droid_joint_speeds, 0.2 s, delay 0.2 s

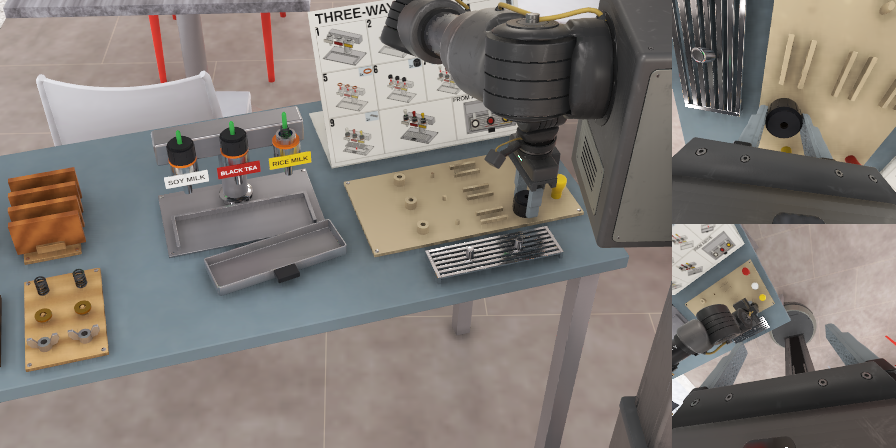R joints 145 -7 -133 103 -29 44 -158, 457 -7 447, 0 0 -100, 0 -100 0, 110. L joints 71 20 -111 95 -64 -21 89, 438 152 21, 1 0 -100, 97 25 1, 45. Torso joints 863. Base. Camera -840 465 1131, 74 2 -67, 0 -100 -3

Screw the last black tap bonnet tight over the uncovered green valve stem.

[0.00, -0.01, 0.00, -0.01, 0.00, 0.01, 0.00, 0.00, 0.18, 0.25, 0.13, 0.38, -0.23, 0.06, 0.46, 0.68, -0.001, 0.000, 0.000, 0.00]
